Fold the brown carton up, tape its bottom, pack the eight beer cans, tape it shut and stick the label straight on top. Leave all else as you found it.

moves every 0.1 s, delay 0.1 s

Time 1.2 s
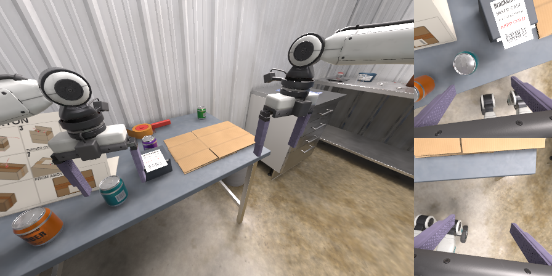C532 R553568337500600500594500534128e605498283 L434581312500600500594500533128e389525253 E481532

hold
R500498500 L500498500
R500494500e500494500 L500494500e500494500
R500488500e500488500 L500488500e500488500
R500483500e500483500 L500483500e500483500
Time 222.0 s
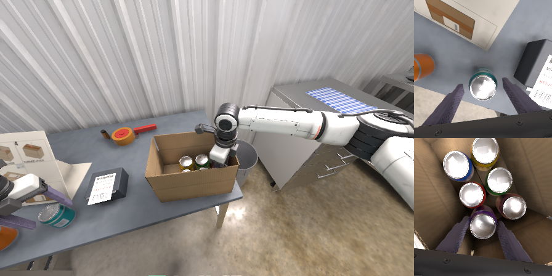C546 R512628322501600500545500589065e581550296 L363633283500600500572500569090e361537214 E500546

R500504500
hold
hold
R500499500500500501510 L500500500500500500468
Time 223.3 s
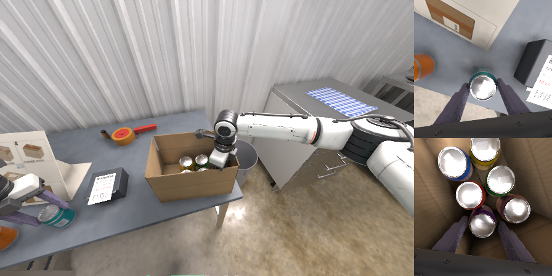C546 R512627322500600500545500589072e582550296 L363630283500600500572500569065e361537213 E500546

R500441500e503469503 L500438500
R501436499e503467502 L500432500
R501437500e501468501 L500432501e501501496
R501438500499501500500e499469500 L501433501e499503503
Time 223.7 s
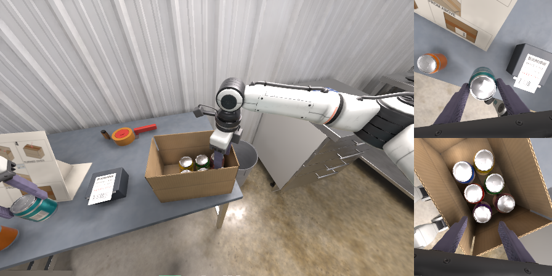C546 R512601322500600500545500589072e583537297 L363603284500600500572500569065e362537208 E500546

R508440500500504500500e504470497 L507436504500503500500e498502513
R521444500500509500500e512472493 L517440509500509500500
R536456502500515500500 L531451516500515501500
R551472503499520500500 L546468524500522501500
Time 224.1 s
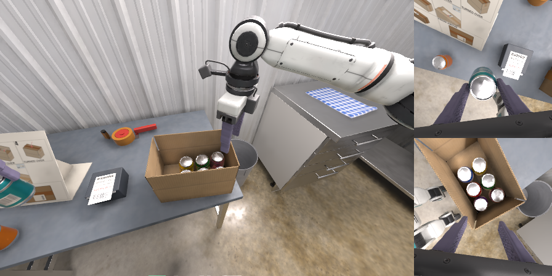C546 R521576322500600501556499583072e589525294 L371578287500600500580500560065e361536217 E500546

R560487503499524500500e543488475 L555483528500526500500
R563496503499526500500e545491470 L558493530500527499500
R562499502500526500500e541497469 L559499530500528499500
R563500503500526499500 L559500530500528500500
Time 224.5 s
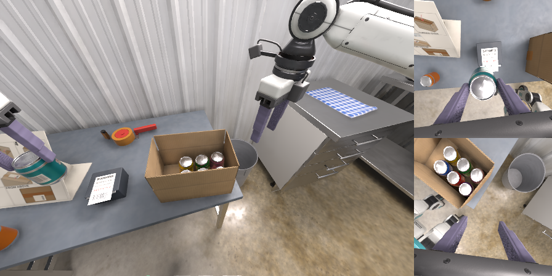C546 R547573324499600500583500556072e608522281 L395573300500600500597500523065e362533238 E500546

R563500503499527499500 L559500530500528500500
R564500503499527499500 L559499530500528499500
R563501503500526500500 L558499530500527499500e527491551
R563500503500526500500 L558499530501527500500
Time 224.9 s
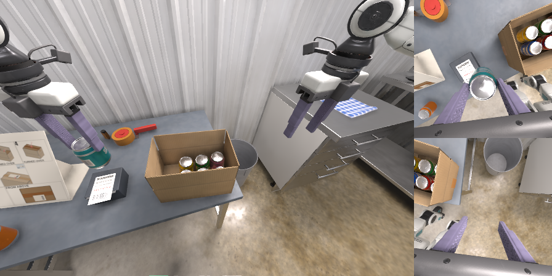C546 R578573325499600500599501514072e621525268 L424573315500600499597500476065e372530262 E500546

R549500502500520499500 L559499530501528500500e536488546
R523500501500509499500 L559499530501528499500e540485542
L557499530501527499500e544488539
L557499530501527500500e549493537
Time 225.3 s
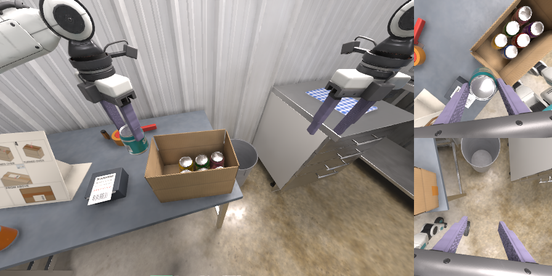C546 R588573326500600500600500501072e625526263 L449573328500600499578500438065e390525281 E500546

L545499523501521500500
L522499511501510499500
hold
hold
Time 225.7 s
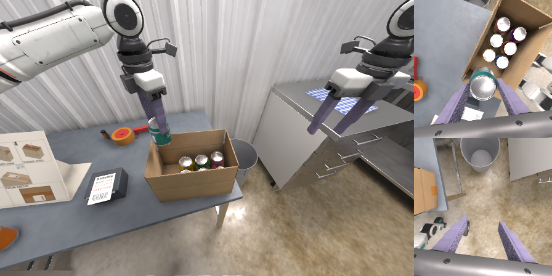C546 R588573326500600500600500501072e624526263 L458573332500600500569500427065e400524288 E500546

L499499500500500500500
hold
hold
L500524500
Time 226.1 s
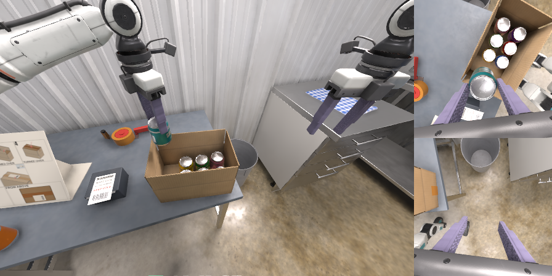C546 R588573326500600500600500501072e624526263 L458574333500600500568500427065e400524289 E500546

L501550501
L501563501
L499559501e497525500
L498550500e497520498
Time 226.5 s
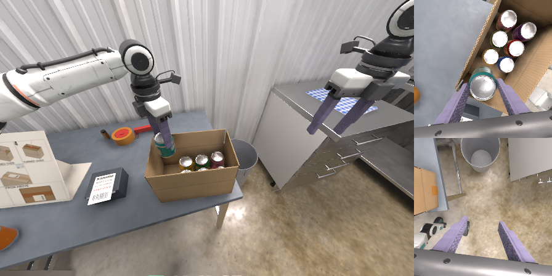C546 R588573326500600500600500501072e624526263 L458601333500600500569500427065e398535289 E500546

L497540501e497516498
L497537503
L496536503
L497532503
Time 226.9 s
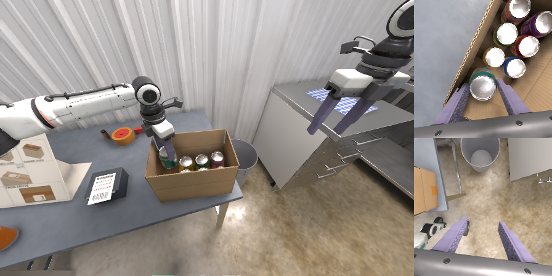C546 R588573326500600500600500501072e624526263 L457615334500600500569500427065e398543288 E500546

L497529501
L499527500
L500524500
L500514500
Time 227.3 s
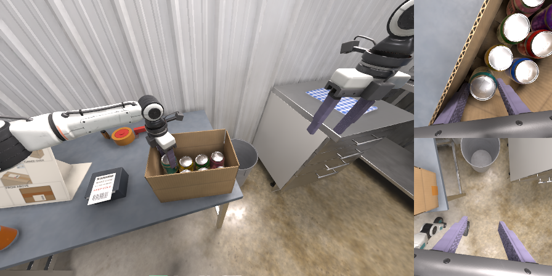C546 R588573326500600500600500501072e624526263 L456628334500600500569500427065e399549288 E500546

L500504500
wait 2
L500499500500500500510
L500499500500500500507
hold
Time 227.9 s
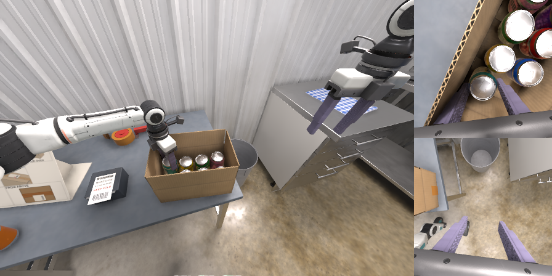C546 R588573326500600500600500501072e624526263 L456629334500600500568500427072e399549288 E500546

hold
hold
hold
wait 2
L500486500
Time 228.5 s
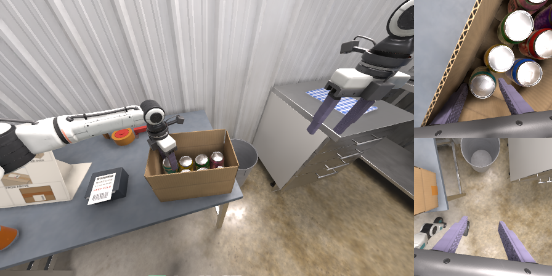C546 R588573326500600500600500501072e624526263 L456629334500600500569500427072e399549288 E500546

L500460500e495479500
L500440500e497470502
L500434500e499470502
Re500500500 L495438497500498500500e496473498
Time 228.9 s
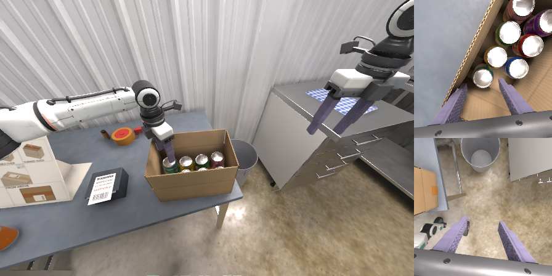C546 R588573326500600500600500501072e624526263 L456607335500600500569500427072e397539288 E500546

L486444493500495500500e488475492
L471459486499489500500
L455481477499481500500
L445496472499477500500
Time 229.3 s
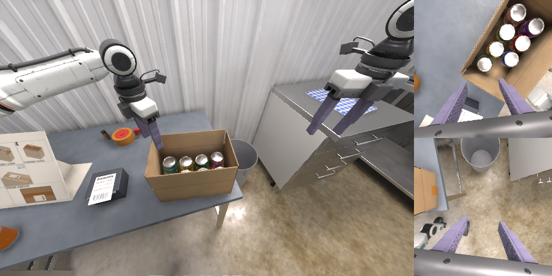C546 R588573326500600500600500501072e624526263 L441589327500600501583500444072e387532280 E500546

L442501471499476500500
L442501471499476500500
L443501471499476501500
L443501471499476501500
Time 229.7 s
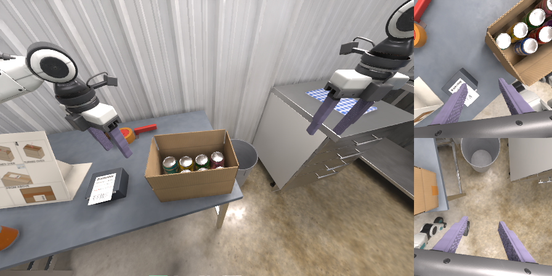C546 R588573326500600500600500501072e624526263 L419589316500600500596500472072e370534259 E500546

L442500471499476500500
L442500471500476500500
L443500471500476501500
L443500471499477501500
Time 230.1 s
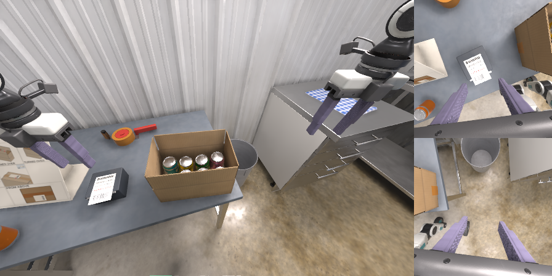C546 R588573326500600500600500501072e624526263 L394589303500600501600500509072e362535236 E500546

L442500471499477500500
L442501471499476500500e497503457
L442500471500476501500e500504462
L443500472500476501500e501504467
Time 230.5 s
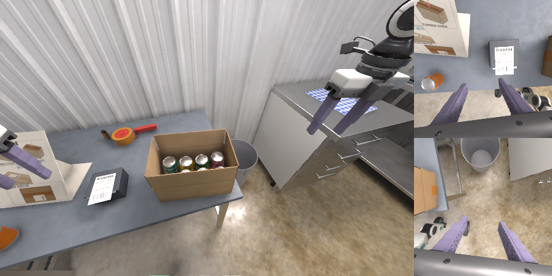C546 R588572326500600500600500501072e624526263 L369589290500600500590499544072e361536216 E500546

L443500472500476500500e502503473
L442500471499476500500e503502478
L442500471499476501500e503501483
L443501472500477501500e504500488
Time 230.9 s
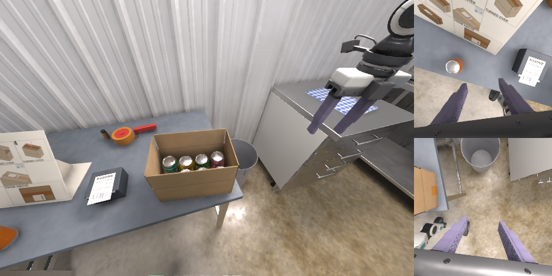C546 R588572326500600500600500501072e624526263 L344589277501600500568499573072e362536206 E500546

L443504472500477501500e503501493
L453518477499481501500e501500496
L472540487499488501500e502501497
L487557495500495501500e502502496
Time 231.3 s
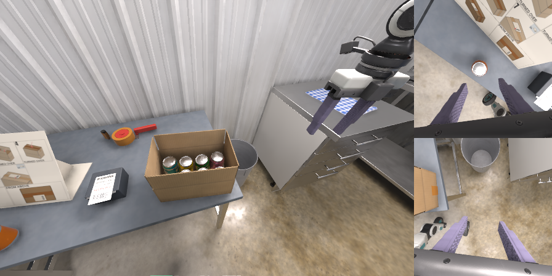C546 R588573326500600500600500501072e624526263 L324598267501600500546500589072e363537204 E500546

L496563499e501503500
L500550500500500501500
L501523501
hold
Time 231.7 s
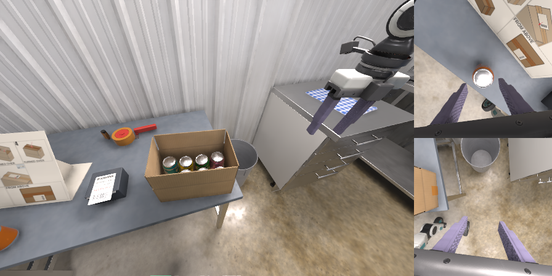C546 R588573326500600500600500501072e624526263 L324618266501600499545500590072e363538204 E500546

L500499501
L500500500
R500500500 L500508500500500500518
L500520499
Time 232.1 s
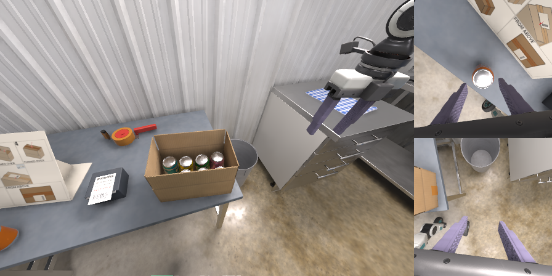C546 R588573326500600500600500501072e624526263 L323619266500600500545500590072e363538204 E500546

L499526499
L499523500
L500519500
L500517500
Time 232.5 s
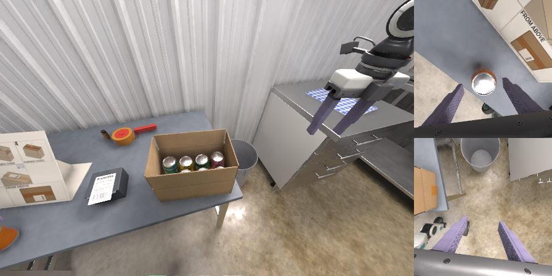C546 R588573326500600500600500501072e624526263 L323629266501600500545500590090e362538207 E500546

L500513500
L500506500
hold
L500500500
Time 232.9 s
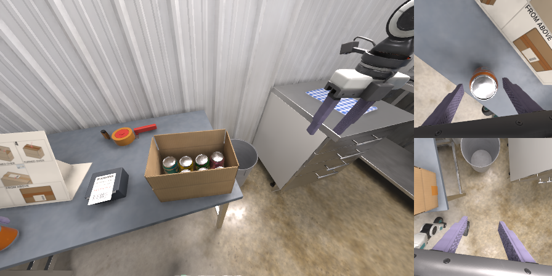C546 R588573326500600500600500501072e624526263 L323633266500600500545500590090e362538208 E500546

hold
L500500500500500500468
hold
hold
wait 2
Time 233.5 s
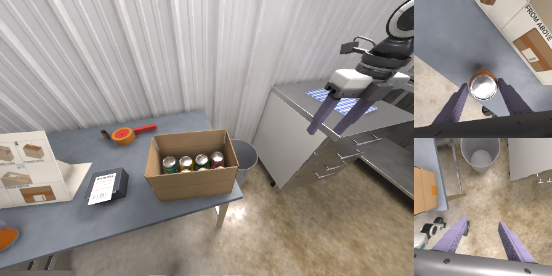C546 R588573326500600500600500501072e624526263 L323633266500600500545500589065e362538208 E500546

hold
L500486500
L500459500500500500490
L500439501e504502484
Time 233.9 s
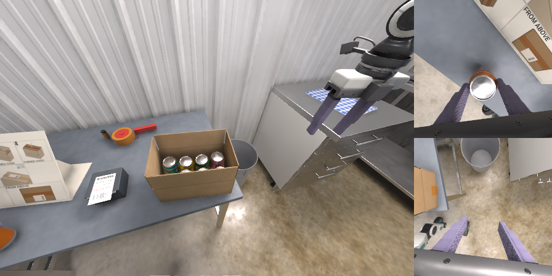C546 R588573326500600500600500501072e625526263 L323621266500600500545500589065e363538206 E500546

L500433500
L500434501
L501435501500500500500
L506436503500502500500
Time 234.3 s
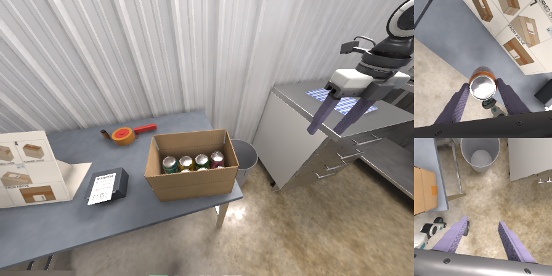C546 R588573326500600500600500501072e624526263 L323596266500600500545500590065e363537203 E500546

L515438506500506500500
L529450511500512500500
Re500501500 L544468518500518500500e499489503
L555483522500522500500e501483501
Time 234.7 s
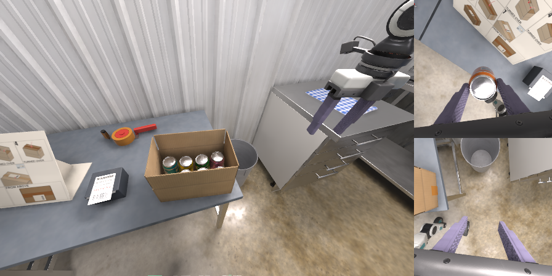C546 R588573326500600500600500501072e624526263 L335575271499600500559500581065e362535206 E500546

L560494523500525499500e500488504
Re500497499 L562499524500525499500
L562501524500525499500
L562501524500525499500
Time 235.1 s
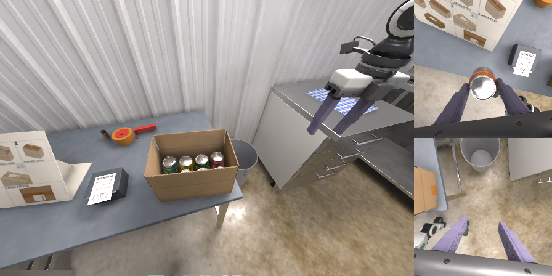C546 R588573326500600500600500501072e624526263 L361573281499600500584501554065e362532211 E500546

L563500523500525498500
L563500523500525498500
L562500523500525499500
L562500522500525499500
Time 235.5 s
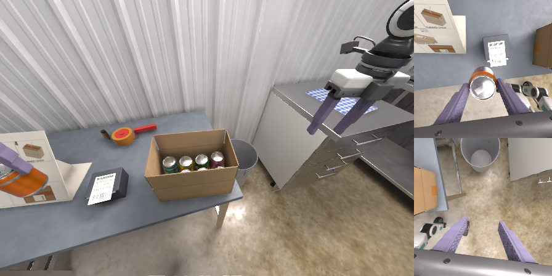C546 R588573326500600500600500501072e624526263 L391573292500600500599501515065e361535227 E500546

Re500501500 L562500522500525499500e508504552
L562499521500525499500
L562498521501524500500e519499556
Re500497499 L562500521500524499500e522491552
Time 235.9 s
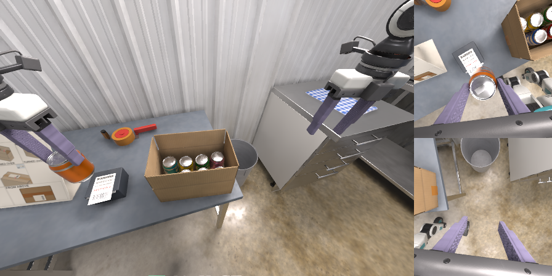C546 R588573326500600500600500501072e624526263 L414574301499600500598501482065e367537252 E500546

L562500521500525499500e526479547
L561499520500524499500e531476545
L561498520501524499500e534478542
L561499520501524499500e539484541
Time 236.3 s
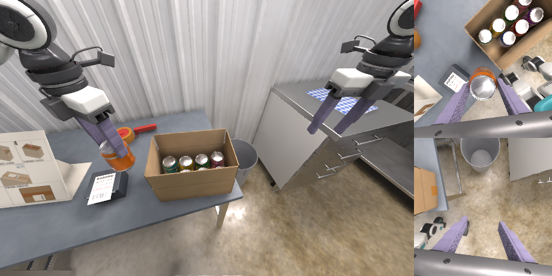C546 R588573326500600500600500501072e624525263 L441573310500600499585500447065e380527272 E500546

L561499520501524500500e546490541
L548499516501519499500e538495530
L523499508e517498512
L504499502
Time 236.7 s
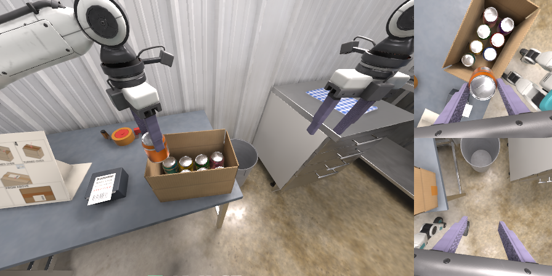C546 R588573326500600500600500501072e624525263 L461573316500600500568500427065e395524285 E500546

L498499500500500499500
hold
hold
L499525500
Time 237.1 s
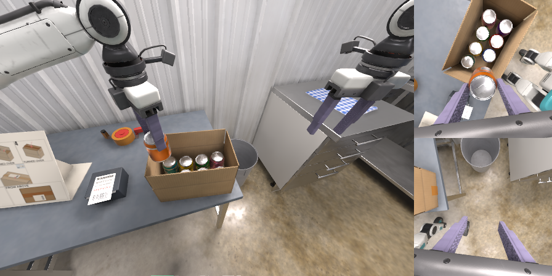C546 R588573326500600500600500501072e624525263 L460573316500600500568500427065e394524285 E500546

L498551500
L498562499
L499559499e495524498
L500550498
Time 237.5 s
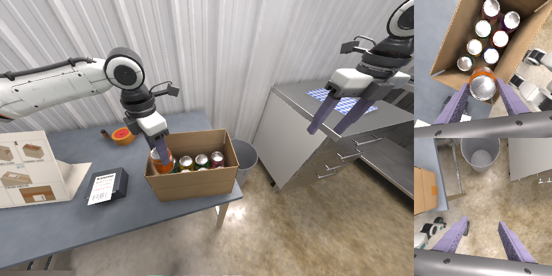C546 R588573326500600500600500501072e624525263 L460598316500600500568500427065e392535284 E500546

L498540497
L497536496
L497535495
L497533496
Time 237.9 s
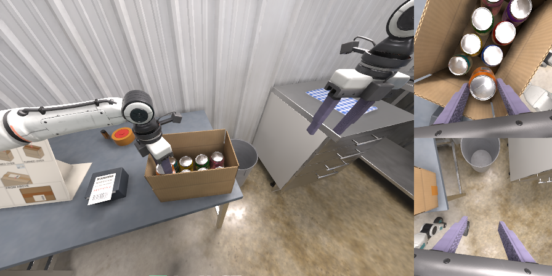C546 R588573326500600500600500501072e624525263 L459615314500600500568500427065e391543283 E500546

L498530498
L499527499
L500524499
L500514499
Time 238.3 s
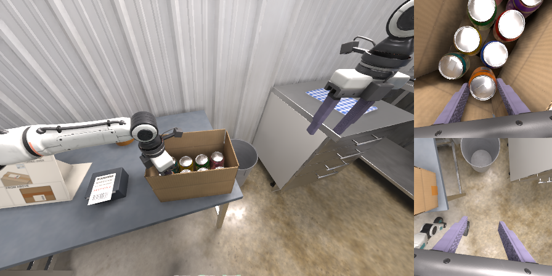C546 R588573326500600500600500501072e624525263 L458628314500600500568499427065e391549282 E500546

L501504499
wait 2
R500500500500500500540 L500500499500500500510
R500500500500500500540 L500500499500500500507
R500500499500500500540
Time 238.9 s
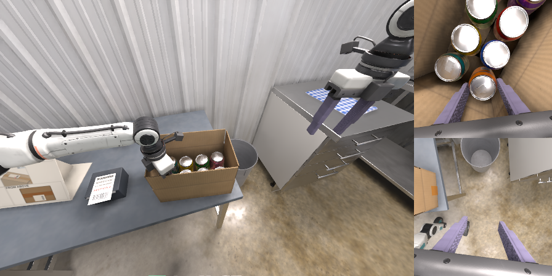C546 R588573326500600500600500501072e624525263 L458629314501600500568500427065e391550282 E500546

R500500499500500500540
R500500500500500500540
R500500500500500500535
hold
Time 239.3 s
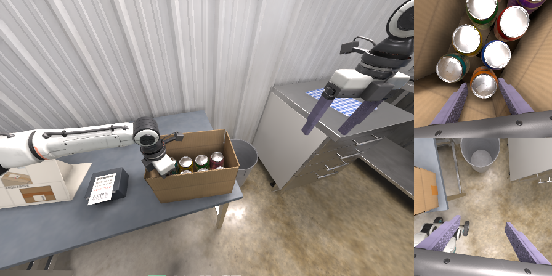C546 R588573326500600500600500501122e624525263 L458629314500600500568500427071e391550282 E500546

hold
hold
hold
R495500500499509504500 L500485500e500489502
R485499500496524510500 L500460500
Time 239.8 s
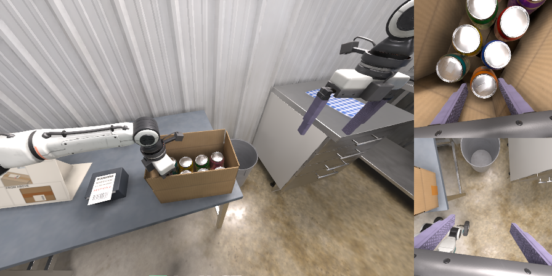C546 R587573325498600499600502496128e624525263 L458627313500600500568500427071e391548282 E500546

R478499500495534515500 L500442500
R475499500494537516500 L500437500
R475499501494537516500 L504438501500502498500
R476499503494537516500 L511440501499506494500
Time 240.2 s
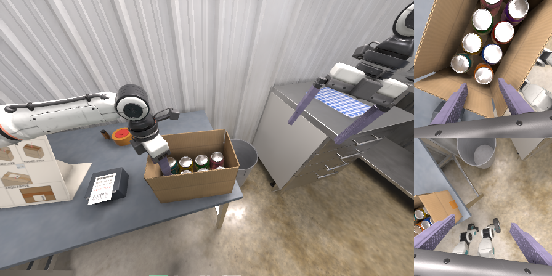C546 R576573326474597498581521445128e626528262 L459601314502600501567499426072e390537282 E500546

R476499503494537517500 L522451501498512486500e498484498
R476499503494538517500 L536470502498518477500
R480512503495532514500 L544485503498522471500
R486536503496522510500 L547494502498523470500
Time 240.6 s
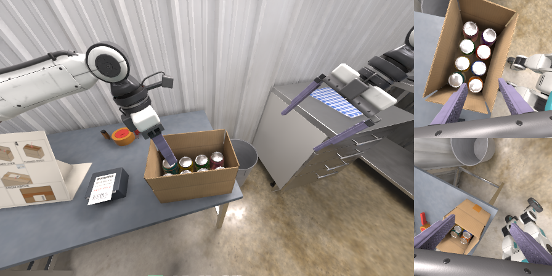C546 R567574327454588510535528411128e630532255 L473586314531595494544480412072e388537282 E500546

R493540501498512506500 L536497502499518476500
R498521500499505503500 L517499501500509488500
R500504500
L500500500
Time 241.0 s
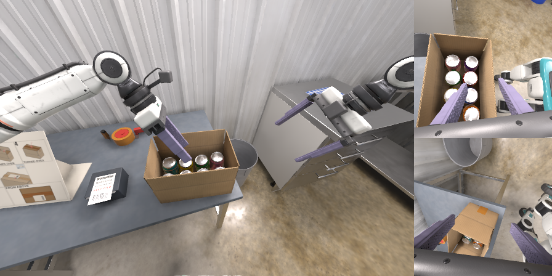C546 R565585327451586514523528407128e631535251 L482585315549586486523472407072e389543282 E500546

R500500500
B500500504
B500500516
B500500533
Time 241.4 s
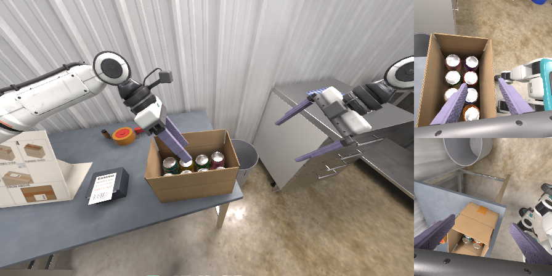C546 R565585327451586513523528407128e631535251 L482585315549586486523472407072e389543282 E500546

R498500501 L498500500 B500500549
B500500560
B500500565
B500500565
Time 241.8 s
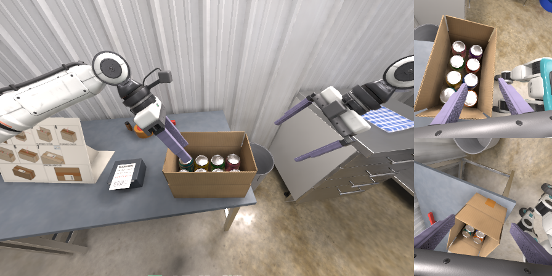C546 R564585327451586513523528407128e631535252 L482585315549586487523472407072e389543282 E500546

B500500560
B500500549
B500500534
B500500517
